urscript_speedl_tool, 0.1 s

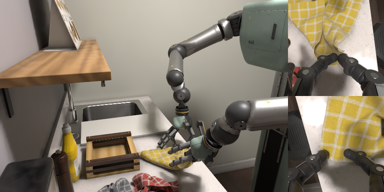R 171 537 827, 2 98 -21, -99 0 -13, 26, tips 0 -23 145, 23 103 129, 0 20 146, -23 102 129. L 171 478 646, -23 81 55, 97 18 14, 0, tips 0 12 146, 23 -78 145, 0 -4 148, -23 -78 145. Base. Camera 1465, 0 33 94, 100 1 0

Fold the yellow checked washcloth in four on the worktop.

speedl(in_tool([0.001, -0.002, -0.004, 0.05, 0.00, 0.00]), a=5) # right
rq_move(240) # right
set_thumb([0.000, 0.000, 0.000]) # right
set_index([0.000, 0.000, 0.000]) # right
set_middle([0.000, -0.025, 0.000]) # right
set_ring([0.000, 0.000, 0.000]) # right
speedl(in_tool([0.000, 0.000, 0.000, 0.00, 0.00, 0.00]), a=5) # left
rq_move(255) # left
set_thumb([0.000, 0.000, 0.000]) # left
set_index([0.000, 0.000, 0.000]) # left
set_middle([0.000, 0.000, 0.000]) # left
set_ring([0.000, 0.000, 0.000]) # left
set_base([0.000, 0.000, 0.00])
